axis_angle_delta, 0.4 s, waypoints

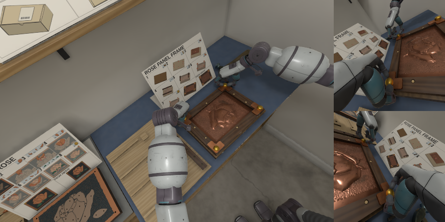R 754 -190 846, 2 4 -100, 67 74 5, 9, tips 24 37 133, 27 78 134, 9 54 87. L 714 136 848, 3 -4 -100, -59 80 -6, 14, tips 24 -34 134, 26 -83 136, 8 -54 93. Base. Camera 341 328 1607, 52 -16 -84, -52 -84 -16

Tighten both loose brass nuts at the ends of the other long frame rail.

right position: -0.2 -0.1 -0.2; rotation: -0.01 -0.01 -1.00 37.9; gripper: 0.0; thumb: 0.1 0.6 -0.2; index: 0.0 -0.5 -0.1; middle: 0.0 0.0 -0.5
left position: 0.0 0.0 -0.1; rotation: 0.92 0.37 0.10 0.1; gripper: 1.4; thumb: 0.1 0.0 0.0; index: 0.0 0.0 0.0; middle: 0.0 0.0 0.0
base: 0.0 0.0 0.0
